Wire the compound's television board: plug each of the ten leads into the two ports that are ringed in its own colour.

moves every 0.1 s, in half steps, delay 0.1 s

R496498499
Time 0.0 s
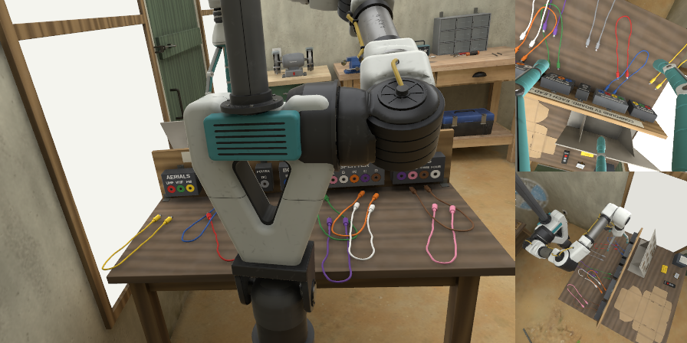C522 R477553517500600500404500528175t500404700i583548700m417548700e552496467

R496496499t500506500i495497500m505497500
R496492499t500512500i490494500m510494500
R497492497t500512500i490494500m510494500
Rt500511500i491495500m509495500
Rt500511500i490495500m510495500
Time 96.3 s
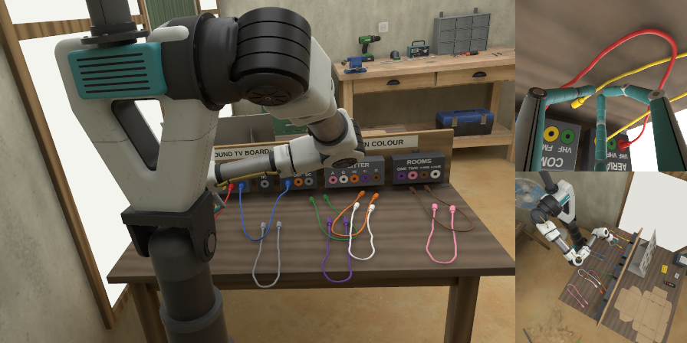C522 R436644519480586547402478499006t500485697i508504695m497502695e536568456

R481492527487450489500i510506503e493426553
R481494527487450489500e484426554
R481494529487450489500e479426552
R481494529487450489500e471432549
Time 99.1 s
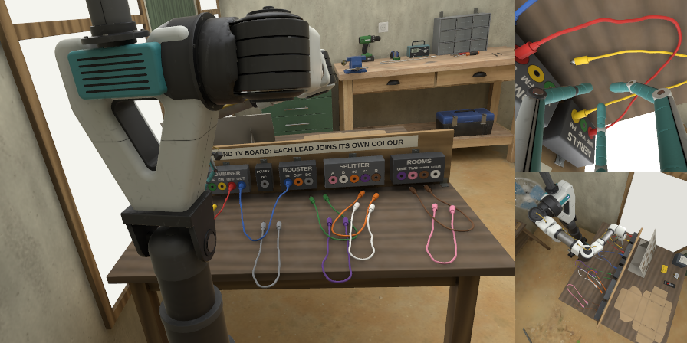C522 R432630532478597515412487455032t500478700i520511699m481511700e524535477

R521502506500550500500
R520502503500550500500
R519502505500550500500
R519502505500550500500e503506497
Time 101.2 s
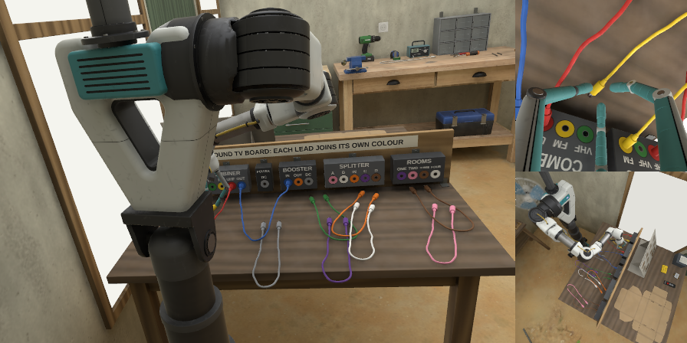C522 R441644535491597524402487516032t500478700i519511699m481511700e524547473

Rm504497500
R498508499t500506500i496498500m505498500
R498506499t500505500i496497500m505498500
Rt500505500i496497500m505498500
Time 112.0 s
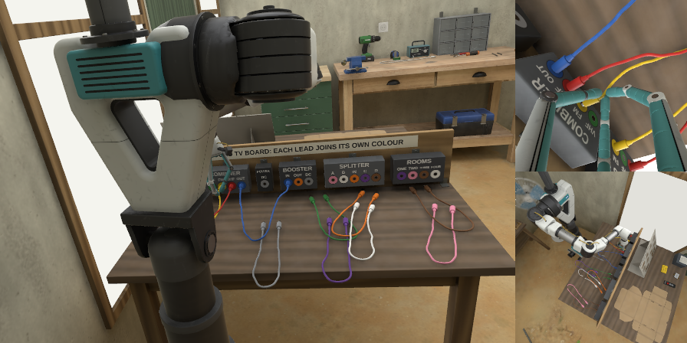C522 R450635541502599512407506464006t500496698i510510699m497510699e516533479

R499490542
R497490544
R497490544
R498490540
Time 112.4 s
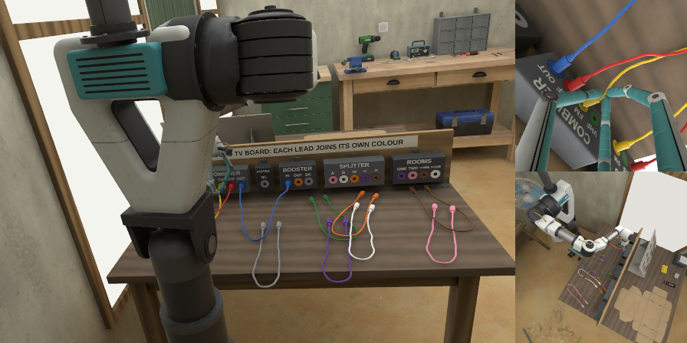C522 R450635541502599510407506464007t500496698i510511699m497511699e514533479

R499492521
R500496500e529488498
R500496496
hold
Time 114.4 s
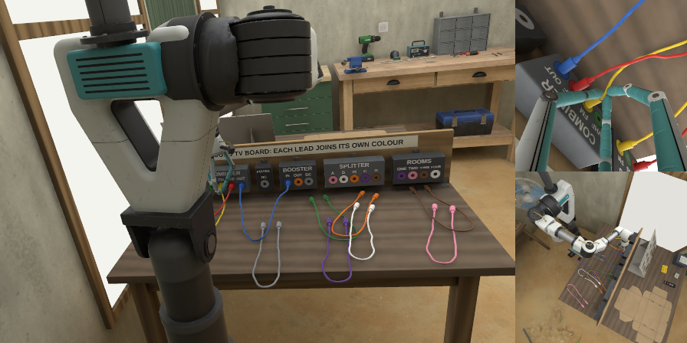C522 R452635542501599511407506463008t500496698i512510699m499512699e516532479

hold
R502492535
R497494514
R494498493
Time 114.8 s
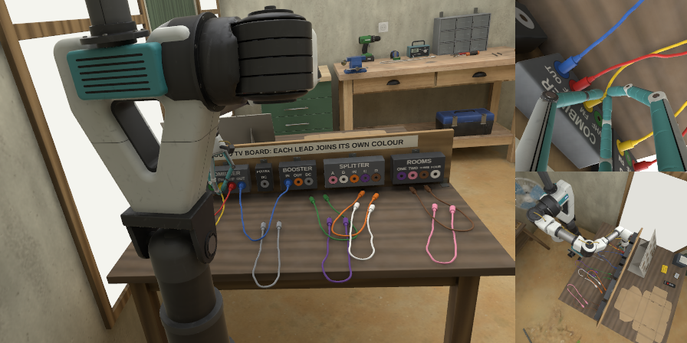C522 R451635543502599511407506464008t500497697i512511699m499513699e515533479

R493498489
hold
hold
hold
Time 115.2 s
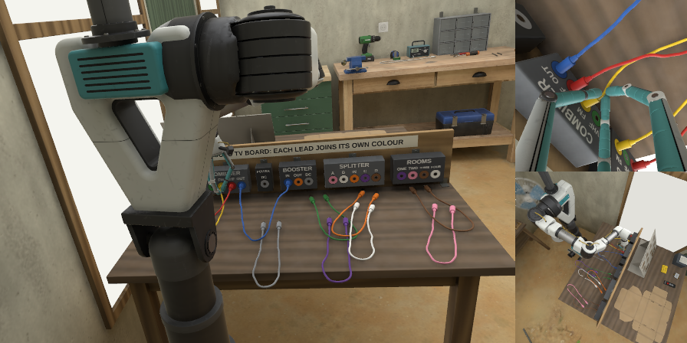C522 R451635542502599513407506464006t500494698i511509699m497509699e517532479

hold
hold
R499498497t500511495i484489493m513487492
Rt500502498i493494496m503493496
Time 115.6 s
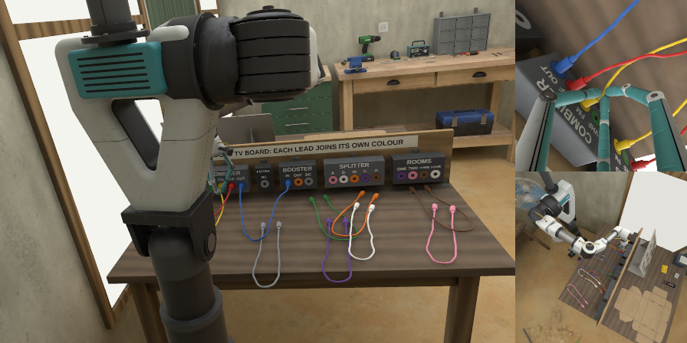C522 R451635541502599513407506464006t500494698i510508699m497509699e518532479

Rt500491501i503500500m491499500
R501498496t500488502i507502501m487502501
R501496496t500488502i508502502m486502502
R500496494t500494500i507501501
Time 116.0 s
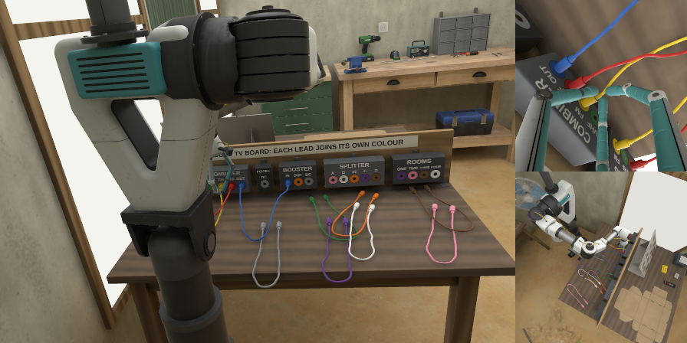C522 R450634541502599514407506464015t500486699i512509699m490508699e519532479

R502486488t500499500i506501501m498500500
R509474482500502500500t500498500i507501501m499501500e519480501
R529462473501502503500t500498500i503502500m498502500e552470492
R556458465500502506500i500501500e581466483
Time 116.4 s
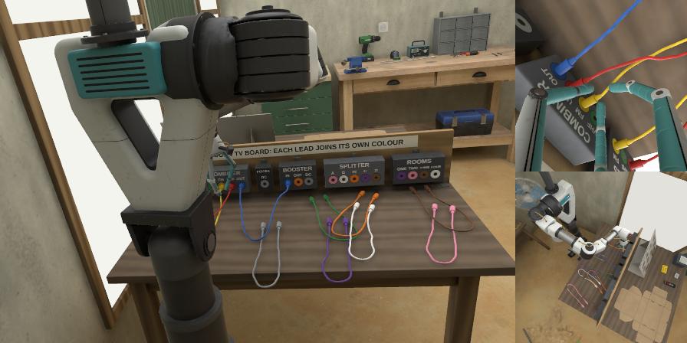C522 R451633540502599514407507464028t500480700i520510700m482510700e520531479

R592466464501502509500t500499500m499501500
R622478471500502511500
R641490476502502511500
R649496478502502511500
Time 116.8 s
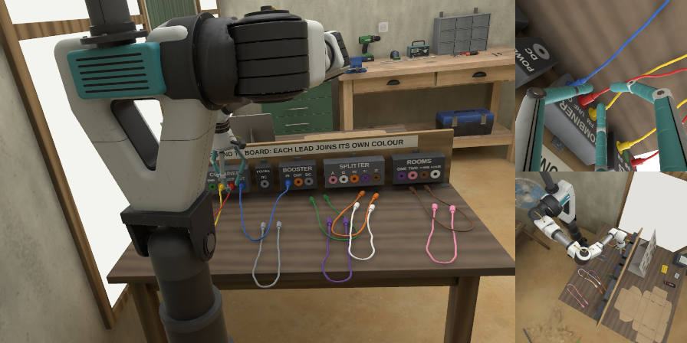C522 R463628535498599514406503465032t500478700i520511700m480511700e536526475

R651498477502502511500e627490423
R651498477500502511500
R651498479500502511500
R651498479500502511500
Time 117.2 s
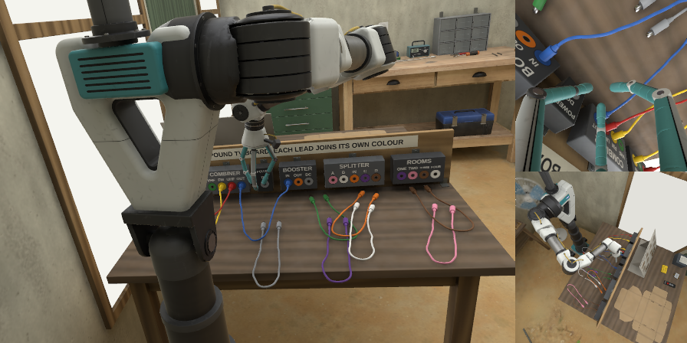C522 R489627532491598516406497466032t500478700i520511700m480511700e560525460

R650500481502504511500
R647502482502504511500e581492413
R632508489502502511500
R614514497501502509500
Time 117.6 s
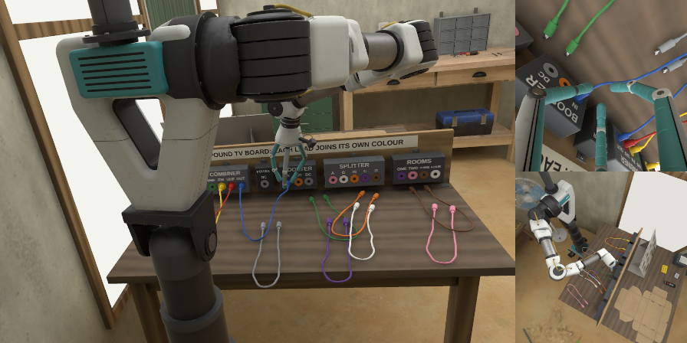C522 R512628529485597517406491468032t500478700i520511700m480511700e574524446

R587516502502502507500
R560516505500502504500
R533510504
hold
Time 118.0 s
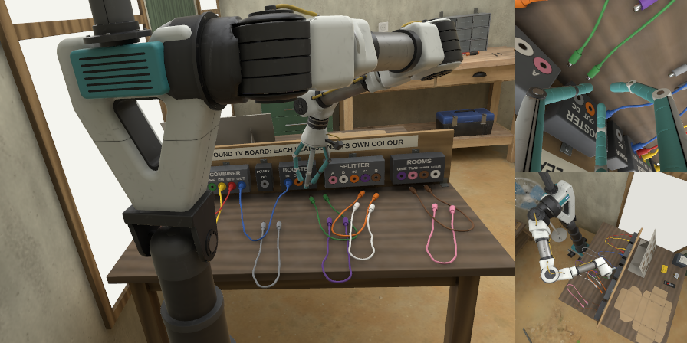C522 R525630530481597517406487468032t500478700i520511700m480511700e577524442

hold
hold
hold
R497520497
R497542497500502500500
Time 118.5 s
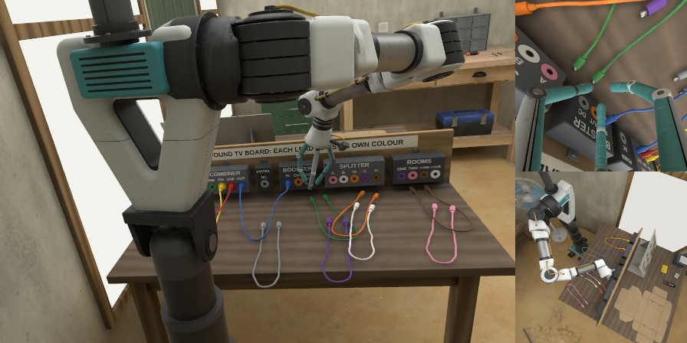C522 R527631530481597517406487469032t500478700i520511700m480511700e578525441

R497568497500504500500
R496578499e482542513
R496574499e483536511
R496558499t500503500i497498500m503498500
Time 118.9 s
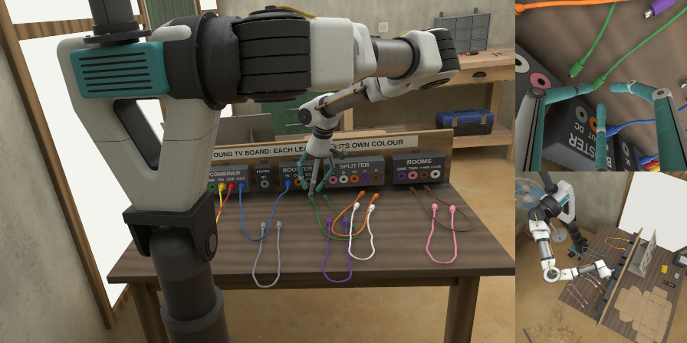C522 R527640530481597517406487470032t500478700i520511700m480511700e576529442

R496538499t500505500i495497500m505497500
R499520497t500505500i495497500m505497500
Rt500505500i495497500m505497500
R497506497t500505500i496497500m505497500
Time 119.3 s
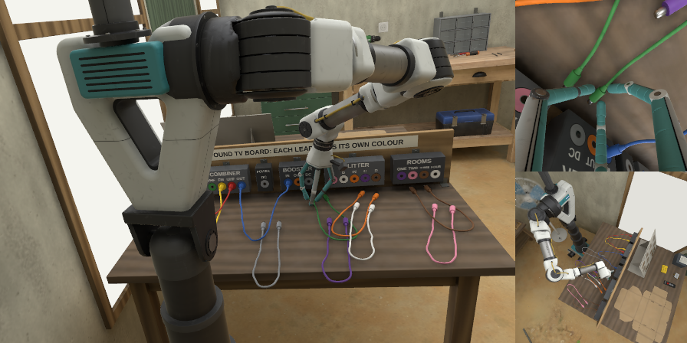C522 R527647530481597518405487470022t500483699i515509700m485509700e574533444

Rt500505500i496497500m505497500
Rt500501499i498498499m502498499
Rt500508497i490493496m510493495
Rt500515495i482488492m519488491
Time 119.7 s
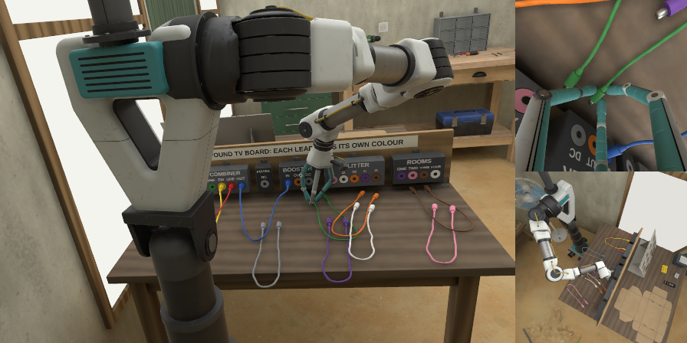C522 R527647530482597518405487470016t500485699i512508700m488507700e574533444

Rt500520493i478485490m523485489
Ri480486490m518486491
R495500496t500518493i481486490m512485493
R493486489i482485491m511485494
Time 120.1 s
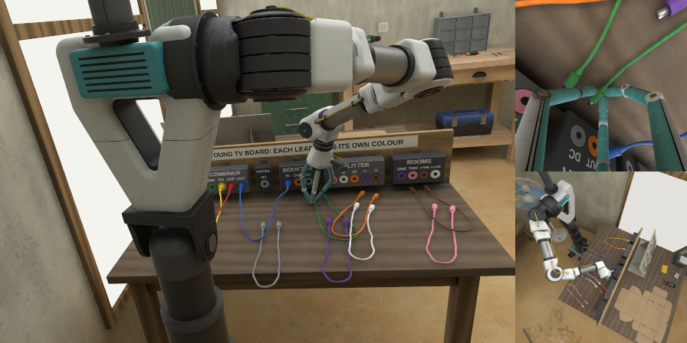C522 R527648530482597518405488470009t500486699i508507698m496507697e574533444

R491466479500502500500m510484494
R480430473501504498500t500516495i487487493m507486496
R469396469501506496500t500513496i491489495m503488497
R452374469501506496500t500514496i492489495e524444481
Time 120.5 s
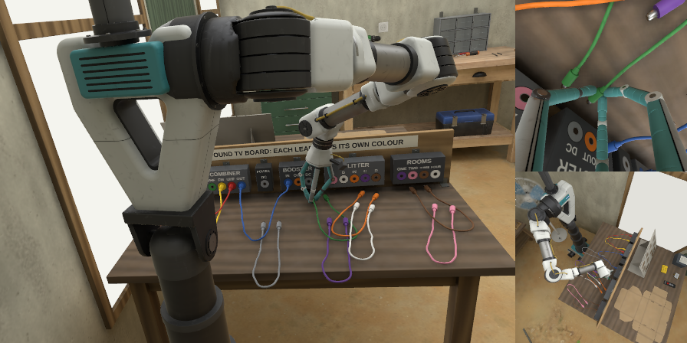C522 R525642527482597518405488471009t500485699i507506698m494505698e577530441

R438370473501508496500t500516495e516440491
R411390482501508496500t500517494e496452516
R386418492502510494500i493489496
R362452504502508494500m503488497
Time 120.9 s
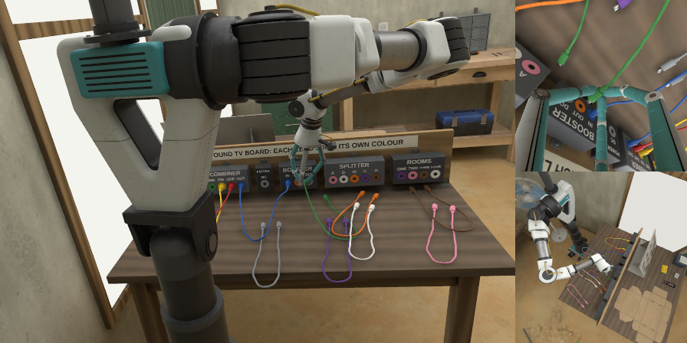C522 R518625524484597520404490475009t500484699i508506698m494505698e579523440

R348476512502508494500t500518494
R343488516501508496500t500517494m502488497e417514591
R340494517501508496500e409516590
R340496517501510496500e398514590
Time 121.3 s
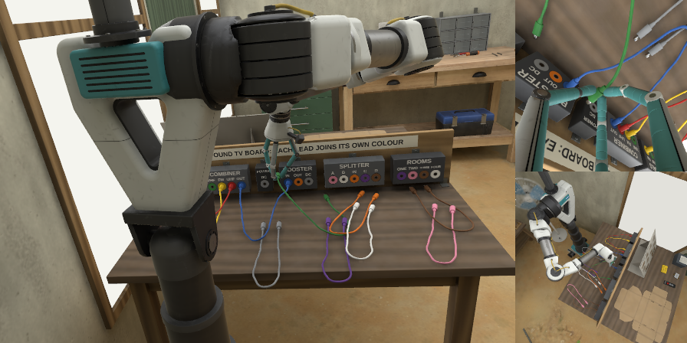C522 R493620526489597521402493480009t500485699i508506698m494505698e566523455

R340498517501510496500i494488496e391516586
R340498517501508496500
R342500518504508495500
R343508521504508495500
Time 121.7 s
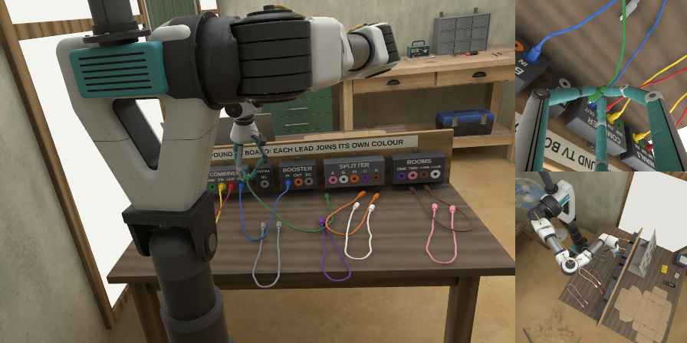C522 R472620529492597522401495484009t500484699i508506698m494505698e553525465

R349522521504510495500i494487495m501489498
R372548523e372540546
R399570524503508497500
R431574526503506497500
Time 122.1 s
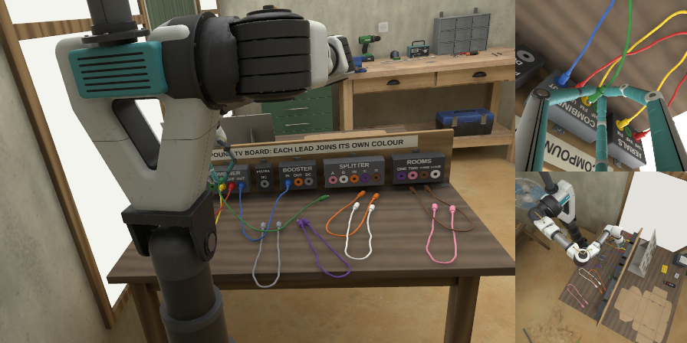C522 R450623532495597524401498488009t500484699i508505698m494505698e532530475

R454564526503506499500
R474542529
R489522530
R496508522
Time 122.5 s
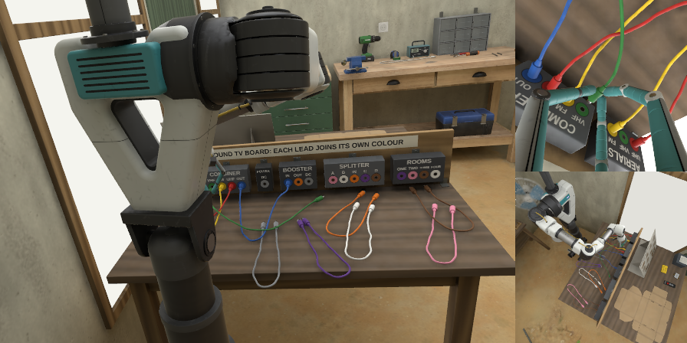C522 R441633537497597525400499491009t500484699i508505698m494505698e520536477

hold
hold
hold
R498498499501500498500
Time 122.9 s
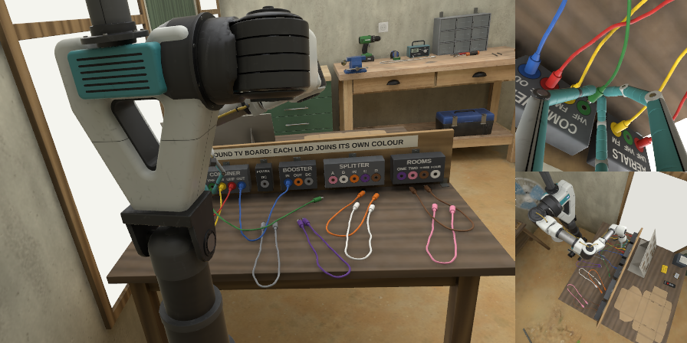C522 R441635540497597525400499492009t500484699i508505698m494505698e519537478

hold
hold
R495496502
R493496506500502500500
R493496512
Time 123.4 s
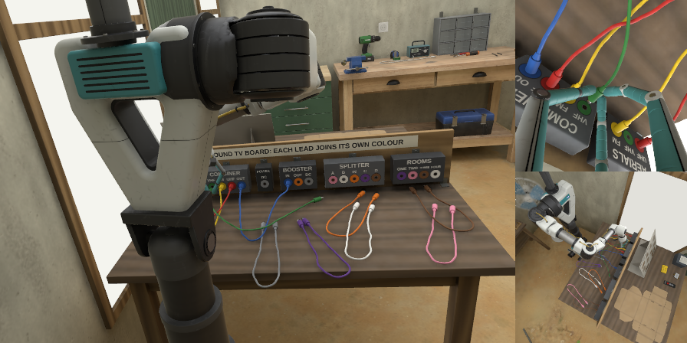C522 R441634540498597525400500492009t500484699i508505698m494505698e518537478

R496496516502502501500
R497498518
R500498517504500500500
R500498513511500498500
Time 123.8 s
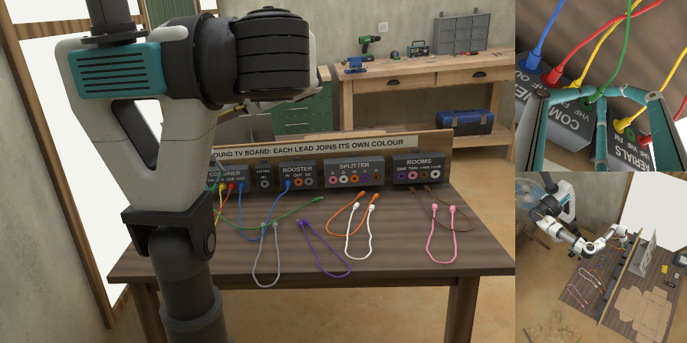C522 R440634542498597525400500493009t500484699i508505698m494505698e517537478

R500498506520500497500
R499498502527500495500
R499498502529500496500t501519493i491486494m502487497
R499498504527500497500t501521492i488484493m504486496
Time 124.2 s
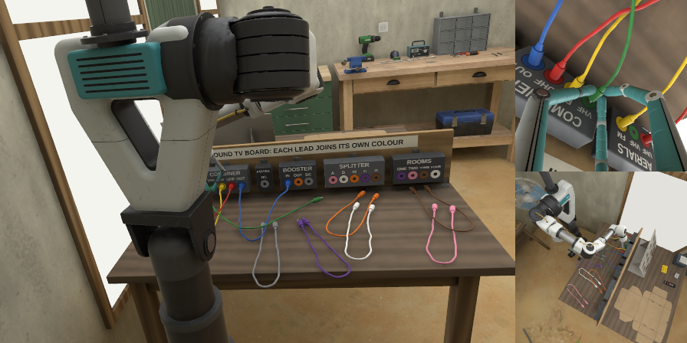C522 R440634544499594533400501493009t500484699i509505698m494505698e518538478

R499498504522500498500t501522491i486483492m506484495e508506496
R498496506t501522491
Rt501522491
Rt501522492m505484495
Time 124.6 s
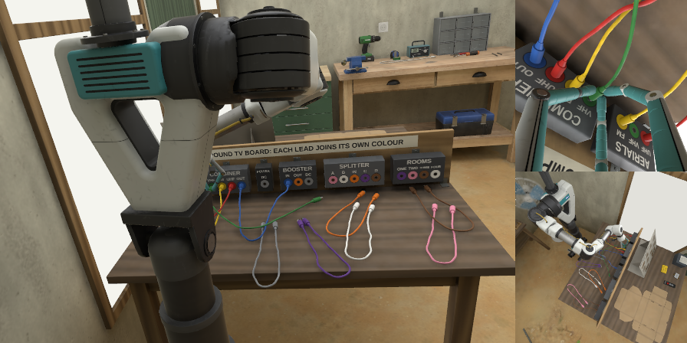C522 R440634544500590544400504493009t500485698i509505698m494504698e519539477

R500496506
hold
hold
R502498505503496499500t501531487i480478488m512480491
R504498506504494500500t501533486i478477487m513478490
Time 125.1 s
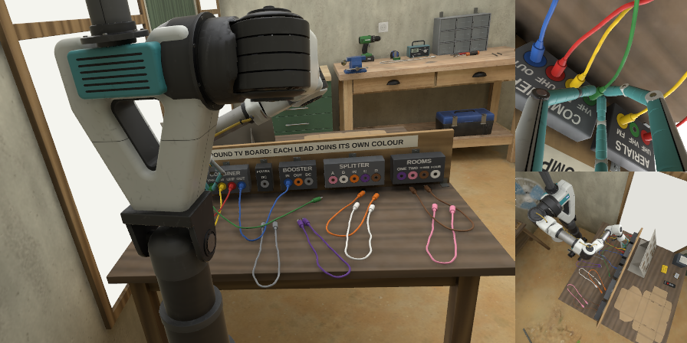C522 R440634544500590545400504493009t500485698i509505698m494504698e519539477

R504498512504496500500t500528489i471483484m528483484
R503496520504502500500
R501496526
R500494530503506499500
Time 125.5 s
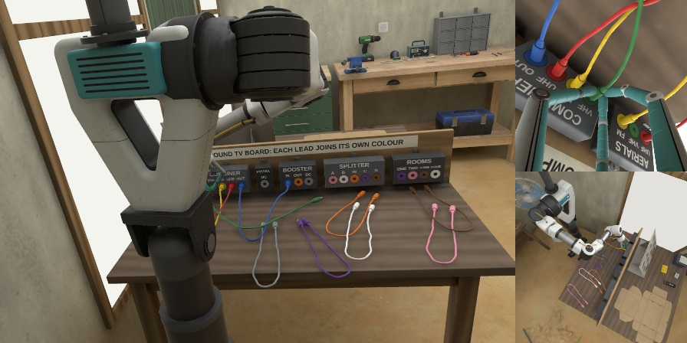C522 R441634545499589546400504491008t500486698i508507698m498506697e520540477

hold
hold
R500496511
R499500497
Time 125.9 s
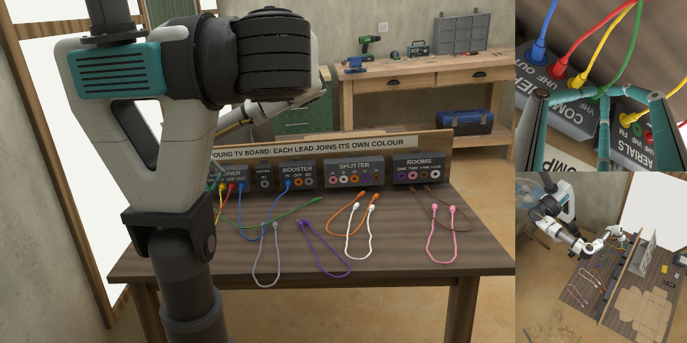C522 R441634546501589545400504494009t500488697i511508698m502507696e518540477

R500500494
hold
hold
hold
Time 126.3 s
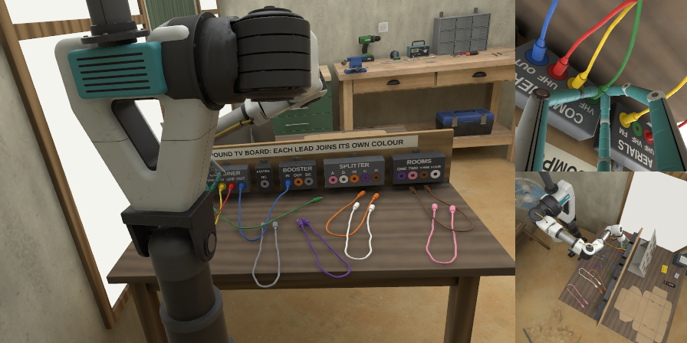C522 R441634546501589546400504494009t500488697i511507698m502507696e519540477

hold
hold
hold
R497498501t500512496i484490493m510490494
Rt500499500i499500500m500500501
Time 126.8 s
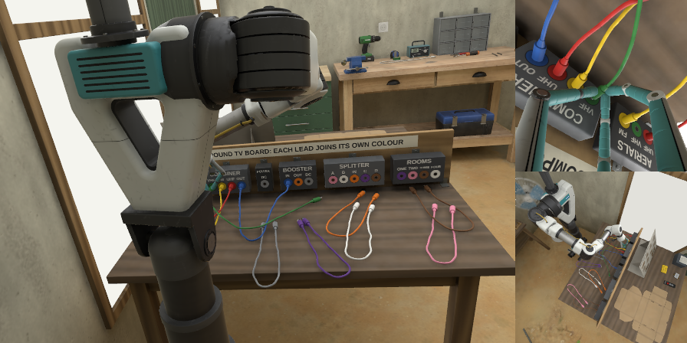C522 R441634545501589546400504494009t500488697i511508698m502507696e519540477

Ri501500500m499500500
Rt500499500i501501500m498501500
R498498499496496499500t500499500i501500500m498501500
R498498495489492496500t500498500i501501500m497502500
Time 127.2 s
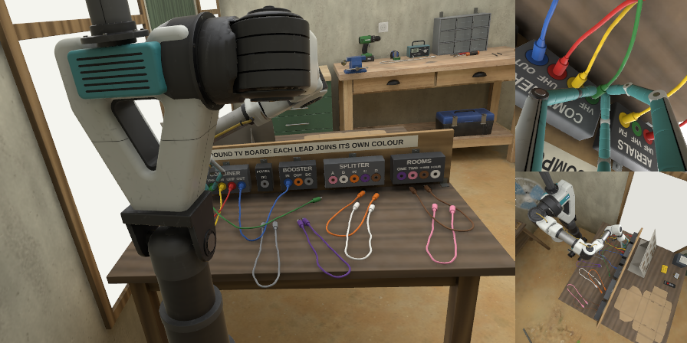C522 R441634545501589546400504494013t500485697i513509699m501508696e519540477

R498500493479484494500t500497500i502501499
R499500491471478491500
R500500489467472490500t500499500i501500500
R496500488464470489500t500499501i501500501m490502502
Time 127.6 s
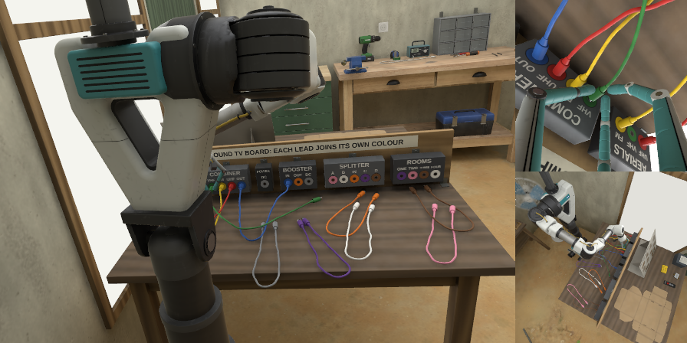C522 R441635544501594535402507483017t500482697i515510698m498510696e517536478

R496500488466470489500t500499502i502500501m487501503
R495498490469474491500t500499502i503500501m488501503
R497498490477480494500t500499501m493500501
R498498493482486496500i503500500
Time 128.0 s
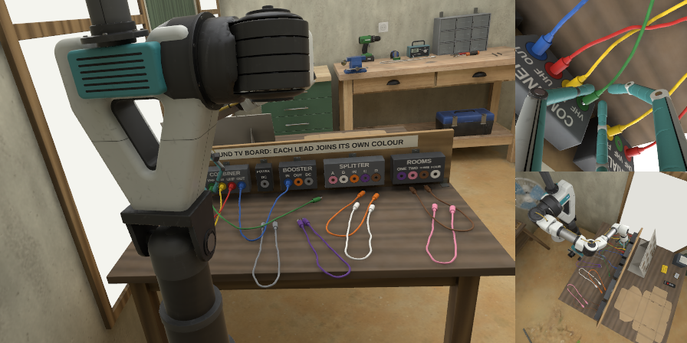C522 R441635542501598520405508469024t500481699i516510699m485511699e513534479

Rt500499500i503500501m498500500
R498498495
Ri502500500
Ri502500500
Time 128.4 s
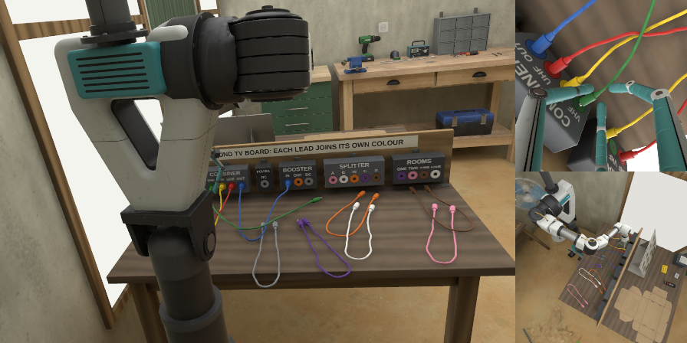C522 R441635541502599514407507464027t500480699i518510700m483511699e510533480

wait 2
R501502498
R503504497498500499500t500502500i498499500m502498500
Rt500505500i496498500m504497500
R501502498i496498500
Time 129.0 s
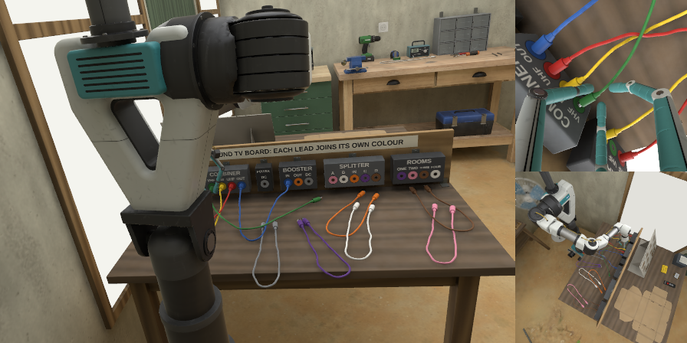C522 R441636540502599514407507464027t500480699i518510699m483510699e510533480

Rt500504500i496497500m504498500e498498499
Rt500504500i495497500m504498500
Rt500504500i495496499m504498500
Rt500504500i494496499m504498500
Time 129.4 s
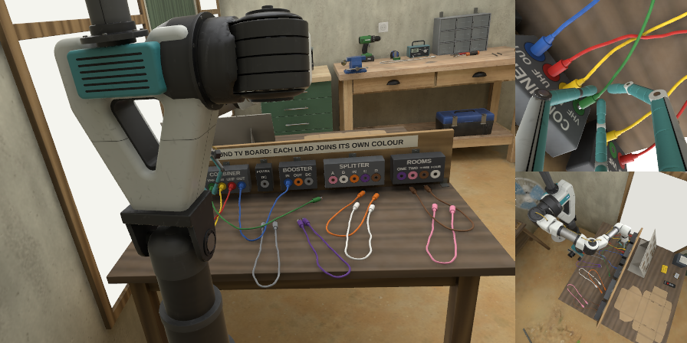C522 R441636540502599513407507464017t500486699i515509700m488507699e510533480

Rt500505500i494496499m504498500
Rt500499500m504498500
Rt500499500i498498499m504497500
Rt500507497i491494496m506496497
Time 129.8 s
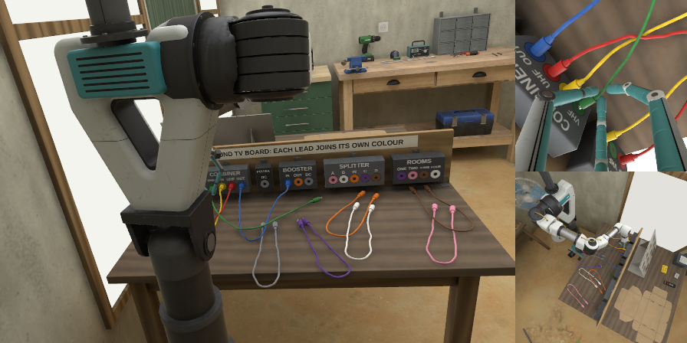C522 R441636540502599513407507464011t500489700i514509701m492505700e510533480

Rt500514495i484490493m512492494
Rt500516494i481489492m515491492
R498498499t500515495i483489493m515490493
Rt500516495i484489493m516489492
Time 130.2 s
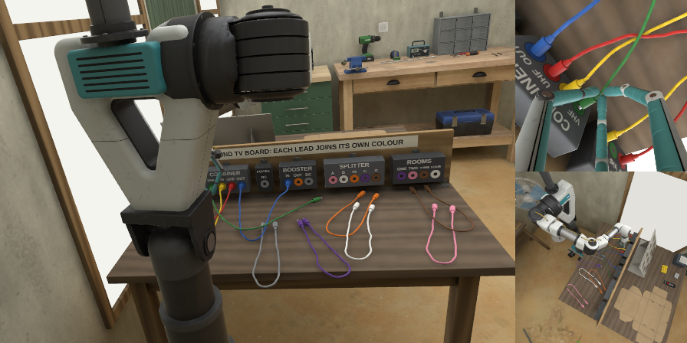C522 R441636540502599513407507464004t500490699i507506698m496505698e510533480

hold
hold
Rt500515494
hold
R497494501
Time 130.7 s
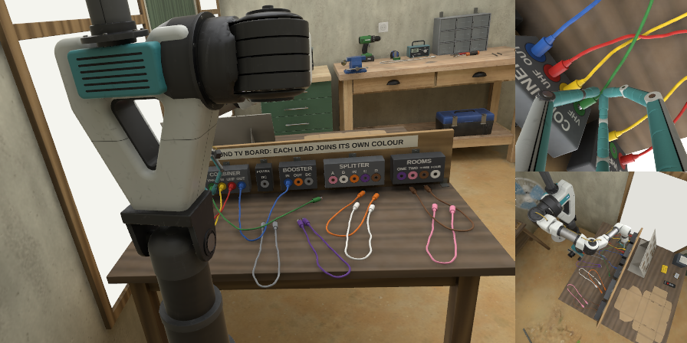C522 R441636540502599513407507464003t500491699i507506698m499505697e510533480

R497492503
R497490508
R497490514
R499492519
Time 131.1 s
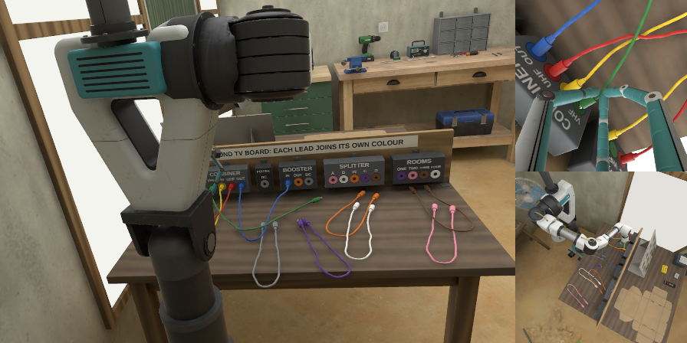C522 R441635540502599513407507464003t500491699i507506698m499505697e510533480

R499492525
R502494530
R502494535
R502494539
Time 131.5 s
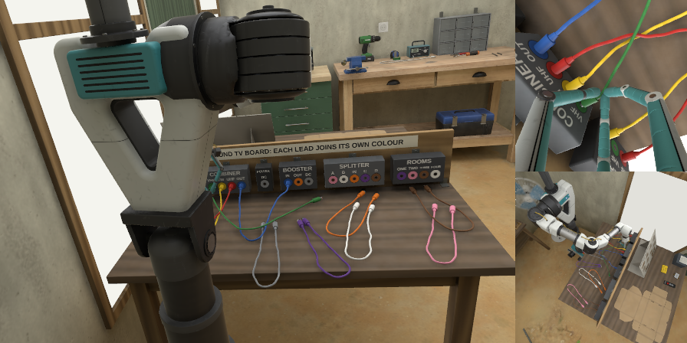C522 R441635542502599512407506464005t500493698i508508699m501508697e508533480

R502492541
R499494536
R497492537
R494494538
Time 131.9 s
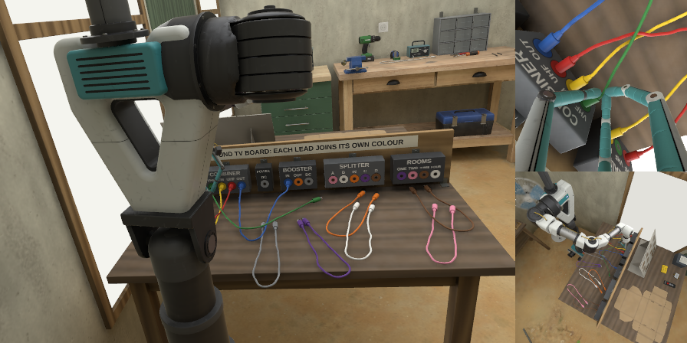C522 R442635543502599511407506464006t500494697i509508699m502509697e506533480

R494492540
hold
R493494536
R494496515e515490501
